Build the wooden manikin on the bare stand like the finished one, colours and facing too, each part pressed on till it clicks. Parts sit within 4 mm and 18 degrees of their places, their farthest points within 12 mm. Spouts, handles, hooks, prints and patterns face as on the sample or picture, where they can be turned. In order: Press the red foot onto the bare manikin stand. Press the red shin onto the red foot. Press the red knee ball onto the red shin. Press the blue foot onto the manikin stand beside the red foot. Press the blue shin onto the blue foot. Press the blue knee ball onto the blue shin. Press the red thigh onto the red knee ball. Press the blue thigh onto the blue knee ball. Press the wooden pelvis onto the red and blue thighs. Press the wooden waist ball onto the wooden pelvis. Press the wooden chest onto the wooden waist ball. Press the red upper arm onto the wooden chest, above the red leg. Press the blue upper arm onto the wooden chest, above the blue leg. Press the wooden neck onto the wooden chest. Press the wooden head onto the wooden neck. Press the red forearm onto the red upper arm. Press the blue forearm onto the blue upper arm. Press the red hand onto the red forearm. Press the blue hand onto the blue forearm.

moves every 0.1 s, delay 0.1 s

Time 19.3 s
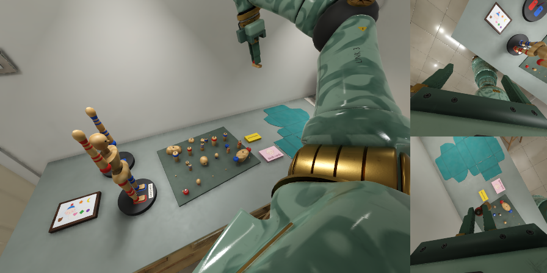C542 R546536399541591505513500401018e563504339 L399544254500600499570501572110e388496184 E454542

B515536500
B518540500
B520545500
B522550499
B523554499
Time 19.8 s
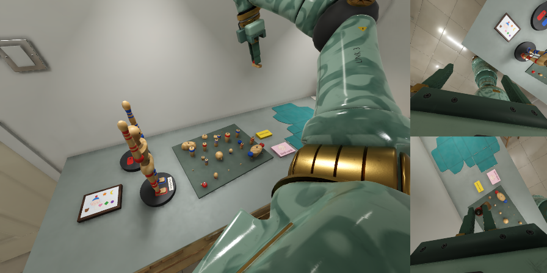C542 R546536399541591505513500401018e563504339 L399544254500600499570501572110e388496184 E454542

B525558500
B526562500
B527564500
B528565500
B529567500
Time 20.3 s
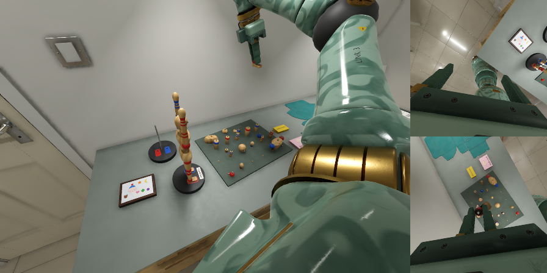C542 R546536399542591505513500401018e564504339 L399544254501600499570500572110e389496184 E454542

B529567499
B529568499
B529568500
B528566500
B528565500
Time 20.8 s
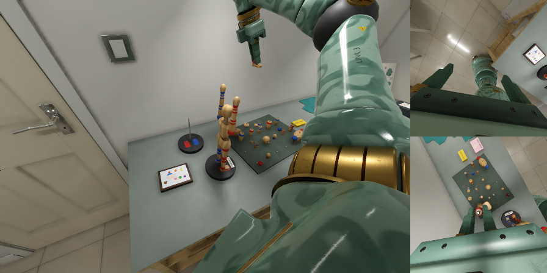C542 R546536399542591505513500401018e564504339 L399544254501600499570500572110e388496184 E454542

B527563500
B526560500
B524556500
B523553499
R501500500 B521549500
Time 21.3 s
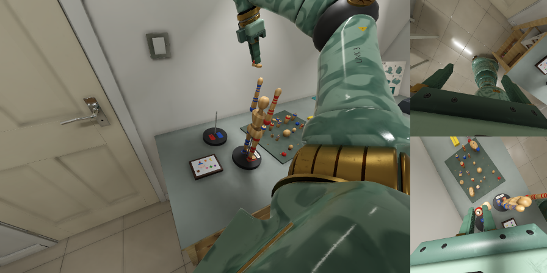C542 R546536399542591505513500401018e564504339 L399544254501600499570500572110e388496184 E454542

B519545500
B517539500
B515534500
B512528500
B509522500
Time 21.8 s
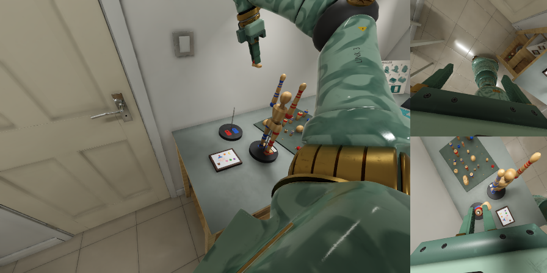C542 R546536399542591506513500401018e564504339 L399544254501600499570500572110e389496184 E454542

B507516500
B504510500
hold
hold
hold
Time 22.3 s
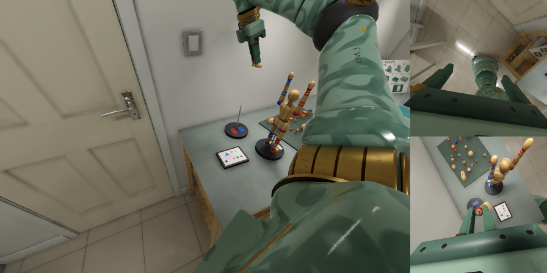C542 R546536399542591505513500401018e564504339 L399544254501600499570500572110e389496184 E454542

hold
hold
R499506500
R498515502500501500500
R495529505e501514506
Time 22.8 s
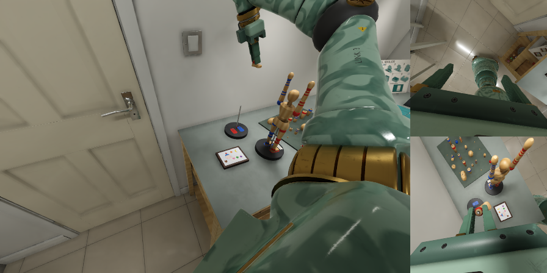C542 R546537400542591505513500401018e564505339 L399544254501600499570500572110e388496184 E454542

R492541507500502500500
R490549508500503500500
R490554509500503501500
R490556509501503501500
R490556509501503501500
